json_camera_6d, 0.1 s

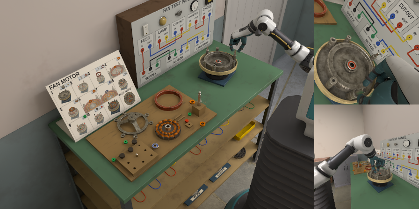R 422 -295 1700, -1 72 70, -96 -21 20, 8, tips 15 30 124, 15 63 126, 6 44 71, -10 41 63, -21 39 56. Base. Camera 1098, -4 -74 -67
{"arm": {"position": [0.422, -0.295, 1.700], "rotation": [-0.290, 0.665, -0.688, -0.957, -0.212, 0.198], "gripper": 0.008, "thumb": [0.015, 0.030, 0.124], "index": [0.015, 0.063, 0.126], "middle": [0.006, 0.044, 0.071], "ring": [-0.010, 0.041, 0.063], "little": [-0.021, 0.039, 0.056]}, "base": [0.000, 0.000, 0.000]}

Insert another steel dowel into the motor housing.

{"arm": {"position": [0.421, -0.304, 1.692], "rotation": [-0.290, 0.666, -0.688, -0.957, -0.212, 0.197], "gripper": 0.006, "thumb": [0.015, 0.033, 0.124], "index": [0.015, 0.060, 0.126], "middle": [0.006, 0.043, 0.074], "ring": [-0.010, 0.041, 0.065], "little": [-0.022, 0.039, 0.059]}, "base": [0.000, 0.000, 0.000]}
